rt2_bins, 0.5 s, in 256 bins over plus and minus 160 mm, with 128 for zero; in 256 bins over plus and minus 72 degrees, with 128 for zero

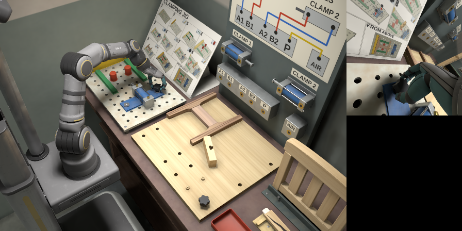R 508 137 69, 1 0 -100, 61 -80 1, 30, tips 7 18 104, 19 59 105, 4 61 105. Base. Camera -101 -872 1078, 40 58 -71, 82 -57 0

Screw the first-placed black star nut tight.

0 127 128 128 128 128 100 209 130 129 128 128 128 128 128 128 128 128 128 128
